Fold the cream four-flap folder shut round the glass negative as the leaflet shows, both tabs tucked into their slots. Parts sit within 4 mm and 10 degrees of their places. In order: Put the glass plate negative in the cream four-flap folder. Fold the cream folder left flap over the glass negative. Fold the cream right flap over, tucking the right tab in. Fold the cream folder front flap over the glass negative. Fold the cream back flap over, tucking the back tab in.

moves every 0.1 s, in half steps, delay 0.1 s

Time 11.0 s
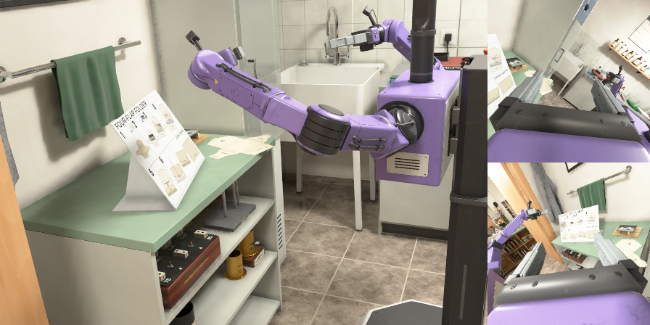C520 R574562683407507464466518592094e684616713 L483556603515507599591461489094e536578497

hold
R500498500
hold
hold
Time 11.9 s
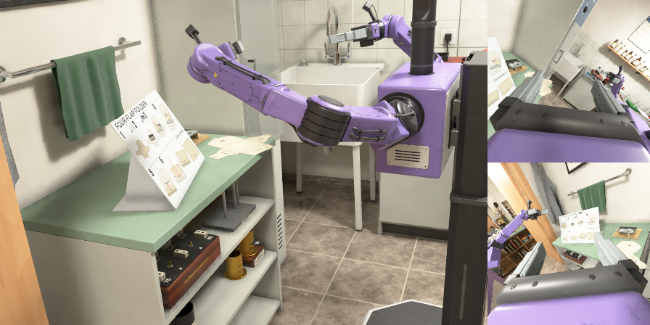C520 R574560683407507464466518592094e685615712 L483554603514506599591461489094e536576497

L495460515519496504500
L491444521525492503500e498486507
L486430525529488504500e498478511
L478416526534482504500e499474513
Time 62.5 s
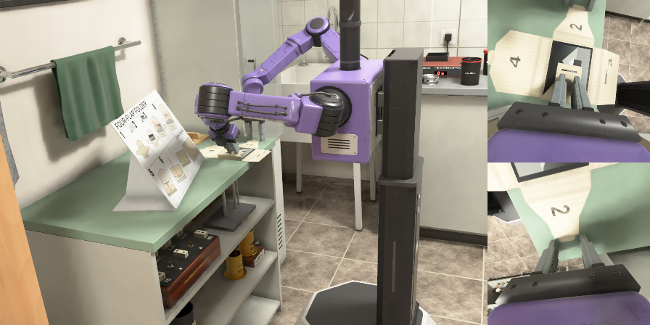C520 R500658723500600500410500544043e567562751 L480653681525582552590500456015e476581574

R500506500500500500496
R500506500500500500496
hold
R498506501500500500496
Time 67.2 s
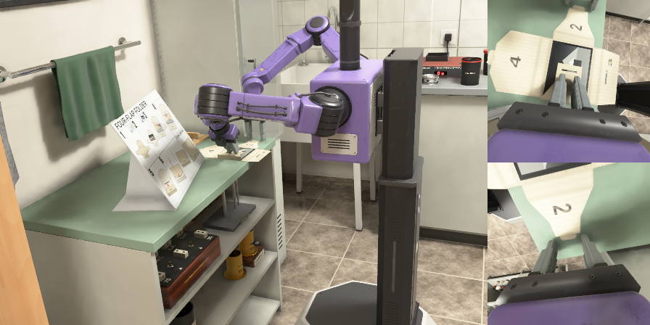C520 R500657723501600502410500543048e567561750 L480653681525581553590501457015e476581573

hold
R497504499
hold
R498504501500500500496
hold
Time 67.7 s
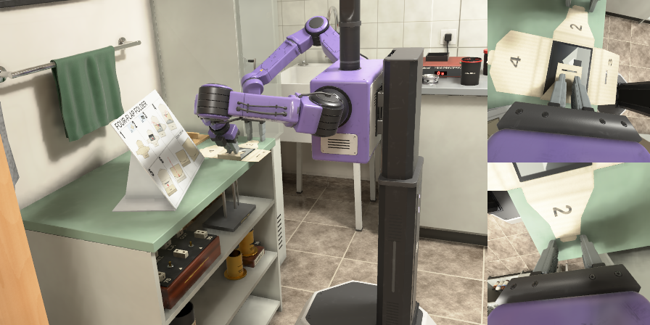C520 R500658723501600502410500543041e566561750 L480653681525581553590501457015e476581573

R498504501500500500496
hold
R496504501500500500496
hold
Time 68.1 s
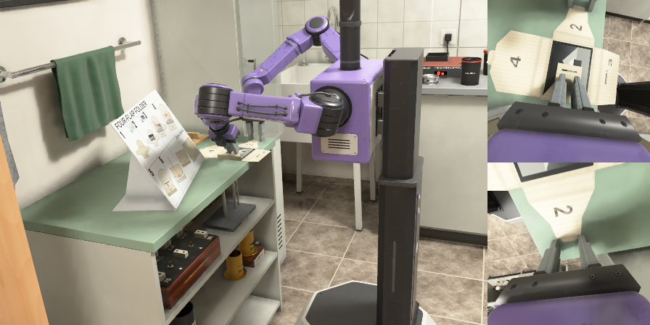C520 R500658723501600502410500543033e566561750 L480653681525581553590501457015e476581573

R496504501500500500496
hold
R496504501500500500496
hold
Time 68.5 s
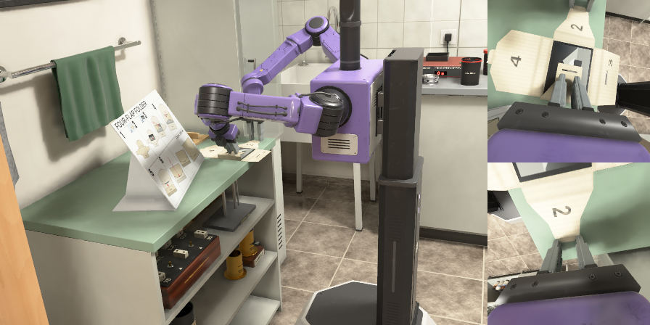C520 R500658723501600502410500543029e566561750 L480653681525581553590501457015e476581573

R498504501500500500496
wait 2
R498500501504502499500
R498494501507502497500
R498488501516502492500
R497480499524502489500
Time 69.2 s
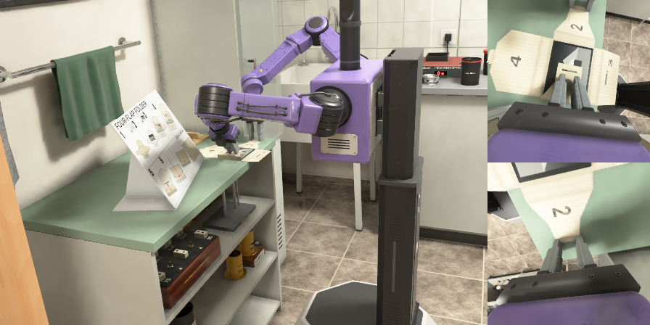C520 R500657723502600505410500544029e565559748 L480653681525581553590501457015e476581573

R497476497530500484500
R496474495534500483500
R493476494536500482500
R493476492537500484500
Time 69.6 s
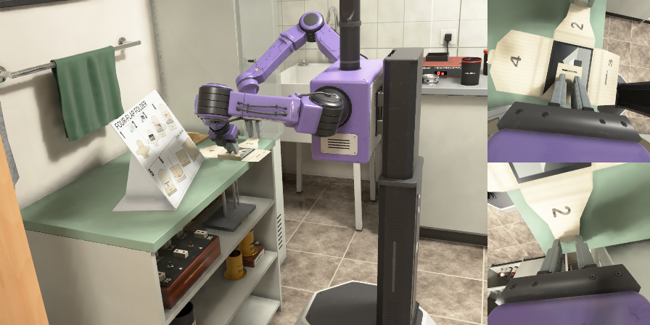C520 R500653722511597522410500544029e556554738 L480653681525581553590501457015e476581573

R493476492535500485500
R493478492533500485500
R493482492529500487500
R495486493524500489500
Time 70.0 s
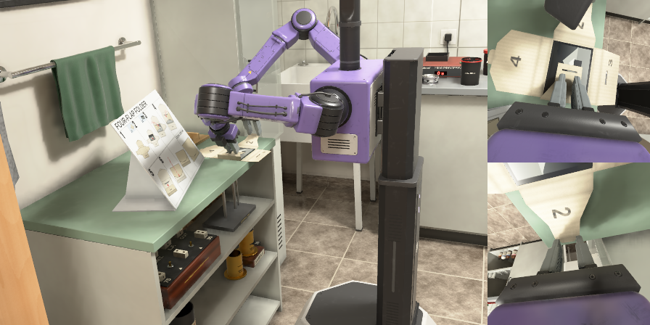C520 R499649721520589542410500544029e548551725 L480653681525581553590501457015e476581573

R496492495514500492497
hold
hold
hold
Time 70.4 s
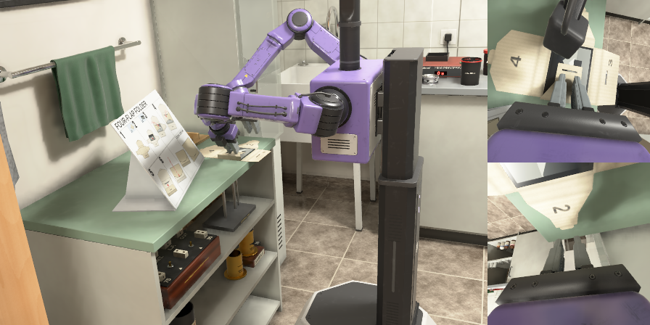C520 R499647720524584549410500544022e546550721 L480653681525581553590501457015e476581573

L498502501500500500500
hold
hold
hold
hold
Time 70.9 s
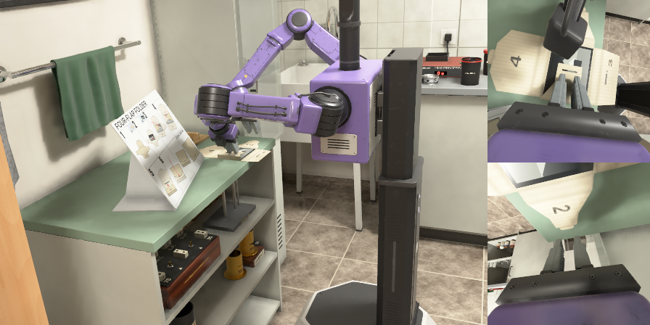C520 R499647720524584549410500544022e546550721 L480653681525581553590501457015e476581573

R500512500482500509540 L500506500
R501522502464500518540 L500510500
R501530504449500524534 L500512500
R501532504444500528500 L501512502
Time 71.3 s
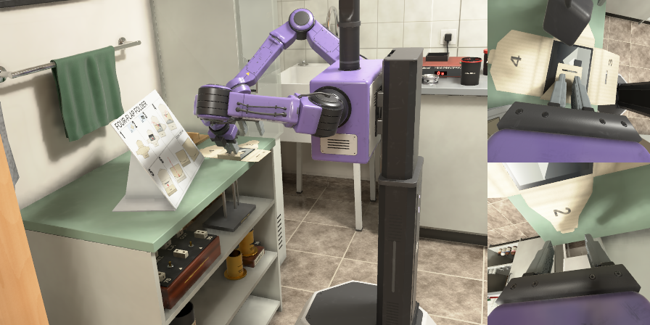C520 R499650720517592535410500544065e552552731 L480653681525581553590501457015e476581573

R501532502444500528500
R501530502448500526500
R499526503464500518500
R498520501480500510500
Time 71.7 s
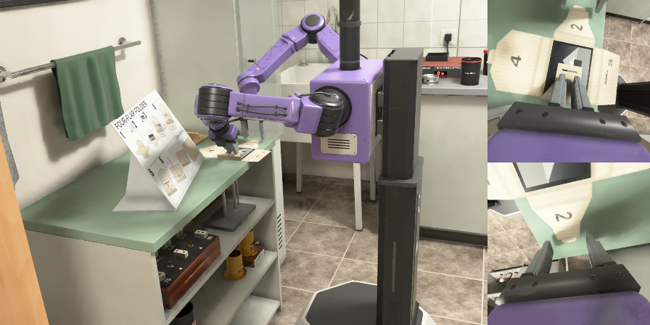C520 R499655720502600505410499544065e564560748 L480653681525581553590501457015e476581573

R497516499
R497512499497500499495
R498510501
R499508503
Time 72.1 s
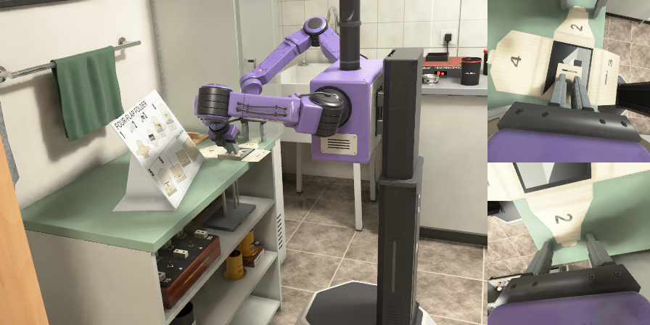C520 R499658720501600502410500544060e565562749 L480653681525581553590501457015e476581573

hold
R500504500500500500496
hold
R500504500500500500496
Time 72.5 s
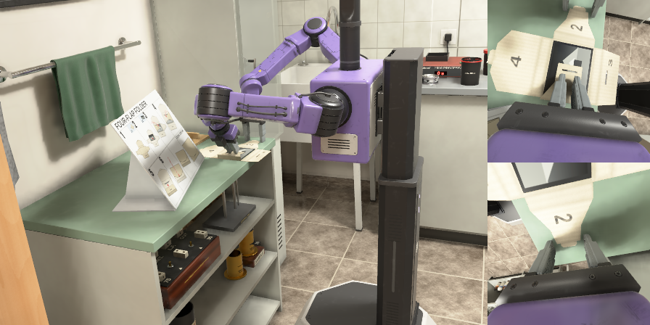C520 R499658720501600502410500544055e565562749 L480653681525581553590501457015e476581573

hold
R498504501500500500496
hold
R498504501502500499496
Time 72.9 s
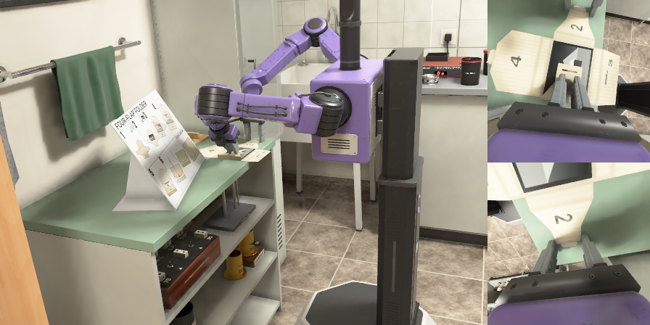C520 R499658720501600502410500544048e565562749 L480653681525581553590501457015e476581573

hold
R498504501500500500496
hold
R498504501500500500496
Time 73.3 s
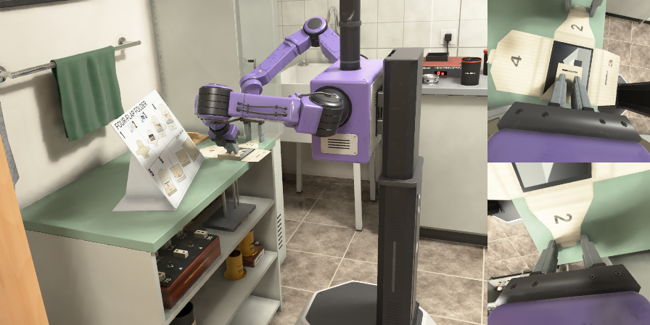C520 R499658720501600502410500544045e565562749 L480653681525581553590501457015e476581573

hold
hold
R497498499502502499500
R497492499507502497500
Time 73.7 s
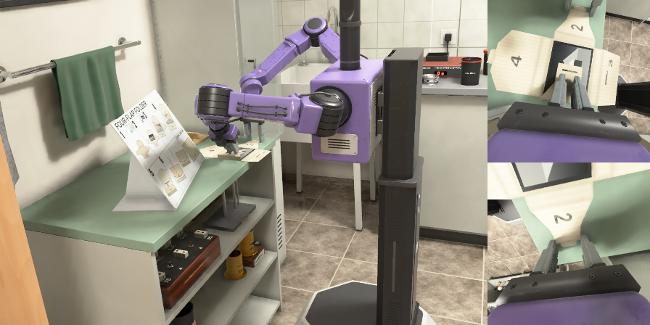C520 R499658720501600503411500545045e565561749 L480653681525581553590501457015e476581573

R497482499518502491500
R495476498528500485500
R493472494538500481506
R492470490542500480500
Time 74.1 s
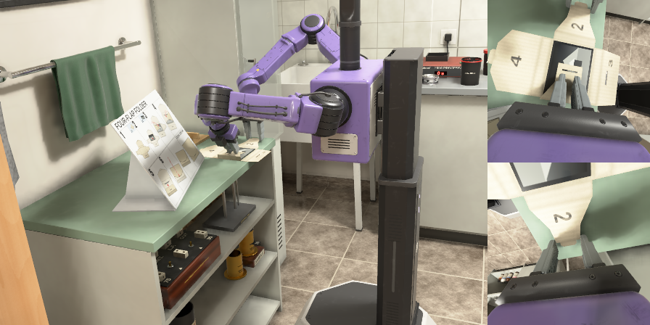C520 R499654720509598517411500545045e559557742 L480653681525581553590501457015e476581573

R491468488538500481500
R492470490534500483497
R495482493522500490500
R497492497
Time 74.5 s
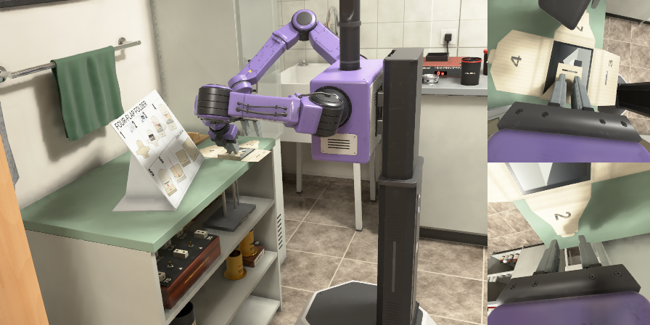C520 R498649718518591536411500545038e550552729 L480653681525581553590501457015e476581573

hold
hold
L498502501500500500500
hold
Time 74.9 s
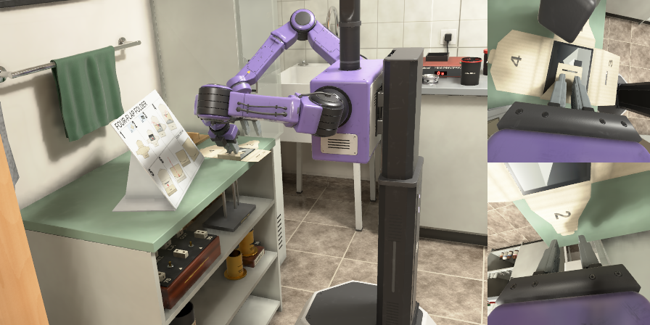C520 R498649718518591538411500545038e550552729 L480653681525581553590501457015e476581573

hold
hold
hold
R507510512486500508500 L498506501
R514520525469500514500 L498512501
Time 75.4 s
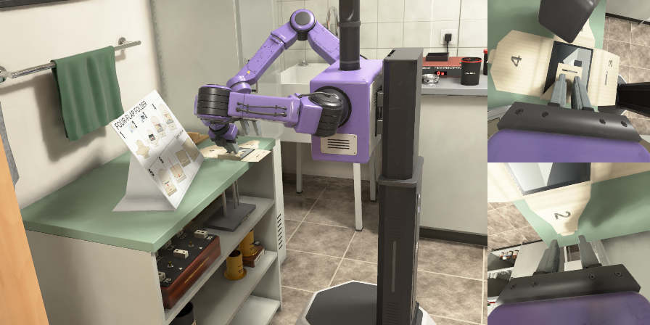C520 R498649719518592536411500545038e551552730 L480653681525581553590501457015e476581573

R517528534458500520500
R518530536457500521474
R513532527460500520500
R508532516468500517500
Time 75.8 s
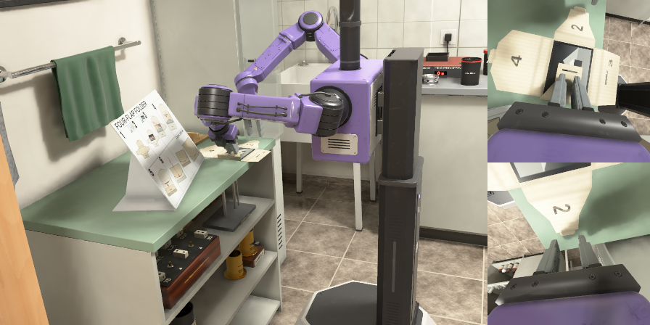C520 R501653724508598516411500545017e564558746 L480653681525581554590501457015e476581573

R502526506478500510500
R501518502
R498510501
R498506501
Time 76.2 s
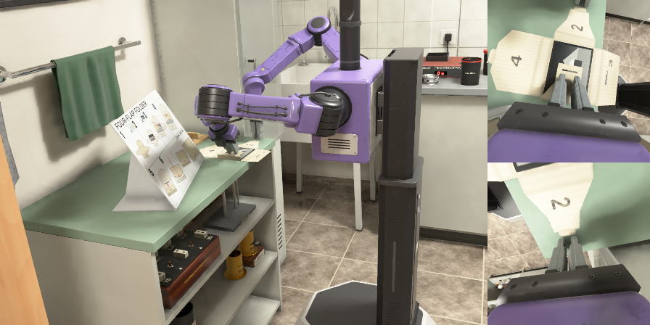C520 R502657725502600503411500545012e568562751 L480653681525581554590501457015e476581573

hold
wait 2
R496502500
R495502498
R494502496
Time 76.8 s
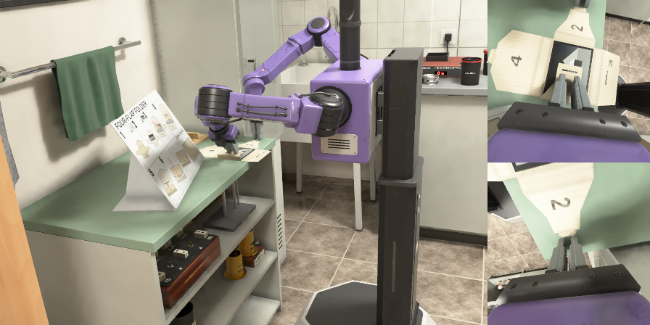C520 R502658725502600503411500545012e568562751 L480653681525581554590501457015e476582573

hold
R497502497
hold
R497498499
R497496499
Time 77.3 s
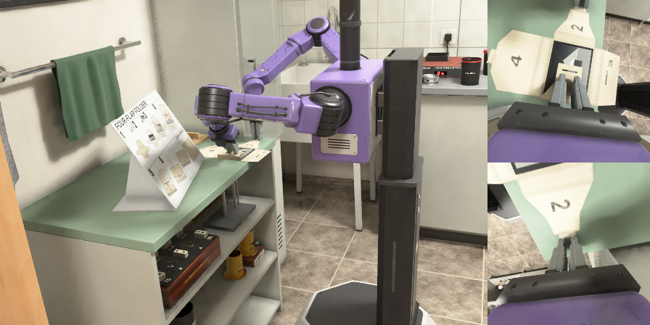C520 R502658724502600504411500545012e568562751 L480653681525581554590501457015e476581573

R497494497
R496494495
R495494493
R495494493
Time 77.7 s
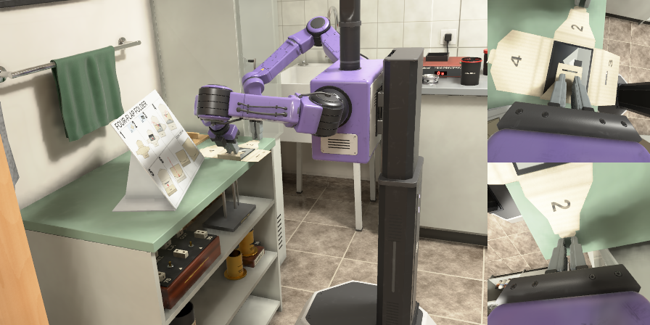C520 R501657724502600504411500545012e568561751 L480653681525581554590501457015e476581573

hold
hold
hold
R496502501498500501526
R494502500
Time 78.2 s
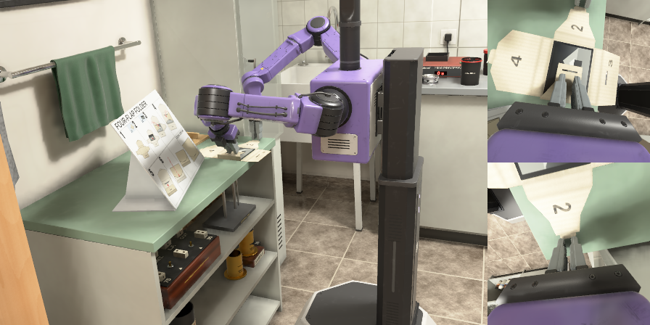C520 R501656723501600503411500545012e568561751 L480653681525581554590501457015e476582573

R494506500
R495508498
R497510499
R497510499
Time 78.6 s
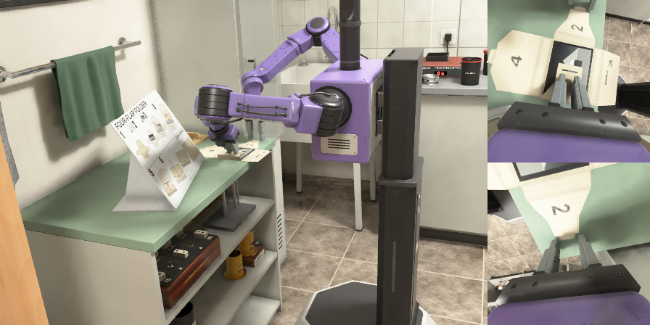C520 R500657723501600503411500545038e567562751 L480653681525581554590501457015e476582573

R497508499
R497506497
hold
R497504497
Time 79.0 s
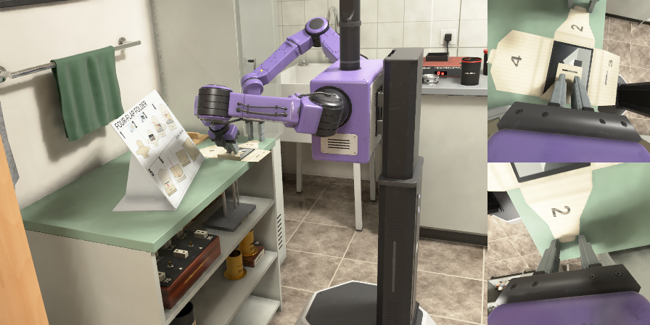C520 R500658723501600503411500545038e566562751 L480653681525581554590501457015e476582573

hold
R497504499500500500496
hold
hold
R497504499500500500496
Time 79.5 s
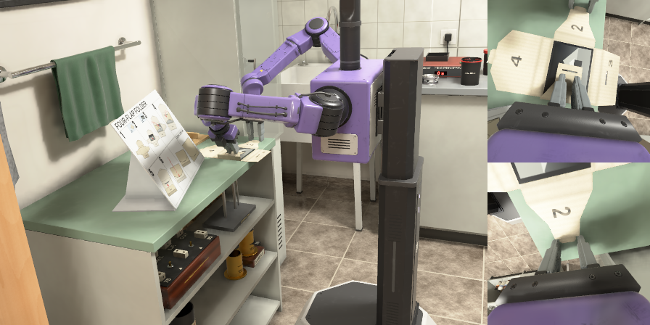C520 R500658722501600503411500545034e566562750 L480653681525581554590501457015e476582573

hold
R496504501500502500496
hold
hold
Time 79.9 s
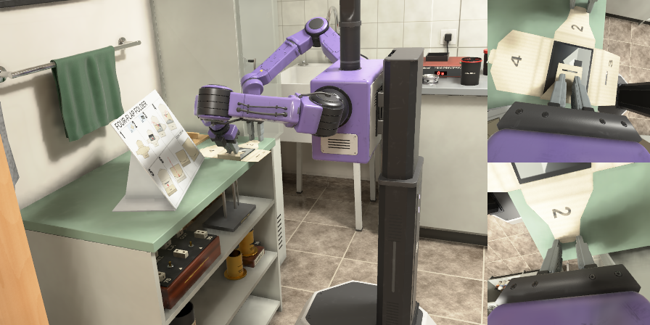C520 R500658722501600503411500545029e566562750 L480653681525581554590501457015e476582573

hold
R496504501498500501496
hold
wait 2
R498500501
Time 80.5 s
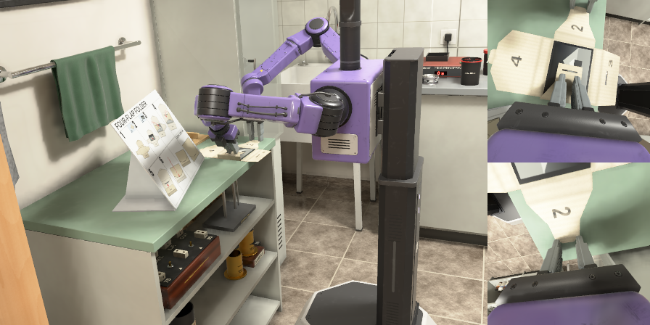C520 R500658722501600502411500545029e566562751 L480653681525581554590501457015e476582573

R497498499
R497494499
R497488499
R497484497
R496480495502500499500
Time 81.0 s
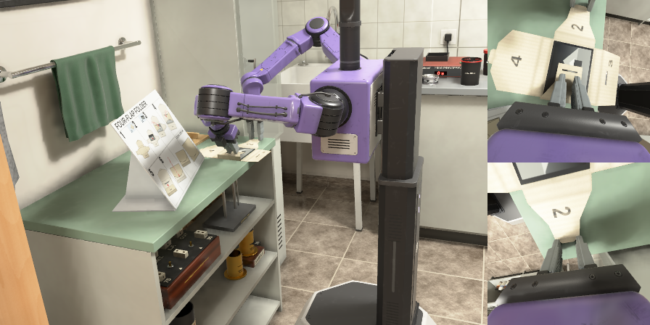C520 R500656722501600502411500545029e567561750 L480653681525581554590501457015e476581573

R495478493507500497500
R495476493512500493500
R493476492520500490500
R492476490525500486500
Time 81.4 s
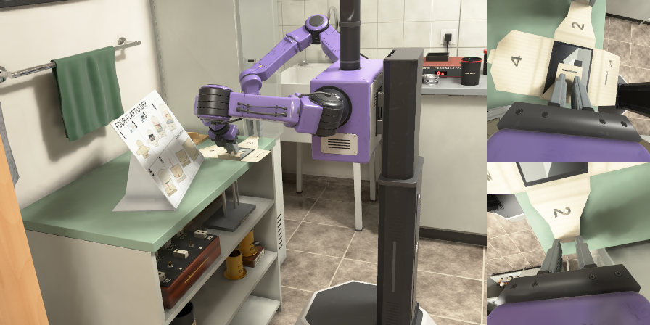C520 R500651721506599511411500545029e565558747 L480653681525581554590501457015e476581573

R492480490527500486500
R492482490525500488500
R493490492516500492500
hold
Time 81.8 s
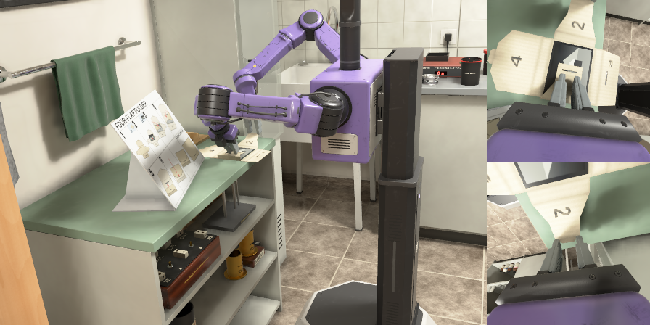C520 R499649720512596524411500545029e557553738 L480653681525581554590501457015e476581573

R497500497502500499500
hold
hold
R497498497506500498500
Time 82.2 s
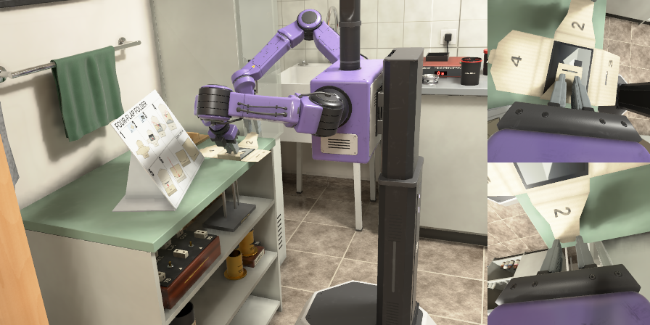C520 R499648720513596525411500545029e557553738 L480653681525581554590501457015e476581573

R496496495509500496500
hold
R497500497
R499510503496500501500
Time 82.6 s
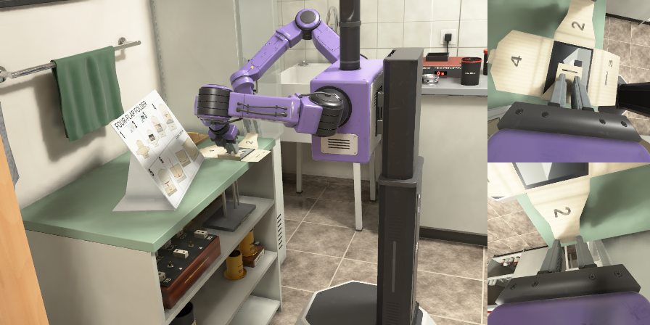C520 R499648720515595529411500545029e555552735 L480653681525581554590501457015e476581573

R501522508493500503500
R502530512491500504500
R502532512489500504500
R501528508
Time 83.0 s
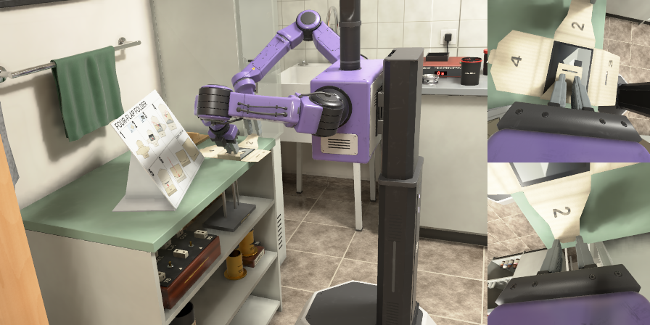C520 R500652721513596525411500545029e556555739 L480653681525581554590501457015e476581573

R502522506
hold
R499506503500500500517
R498502501
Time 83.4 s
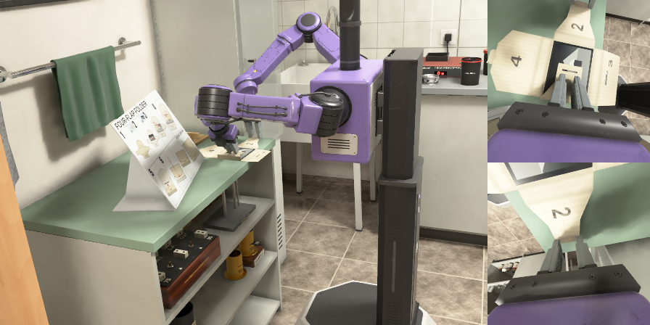C520 R500654722512597523411500545046e557556740 L479653681525581554590501457015e476582573

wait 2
R499502503
R504506509
R507508519
R509508522502500499500
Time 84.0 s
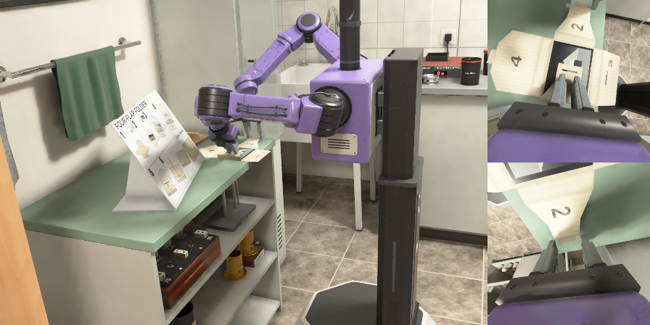C520 R501655724512597523411500545046e558556741 L479653681525581554590501457015e476582573

R507504519
R504502511
R502502506501500497500
hold
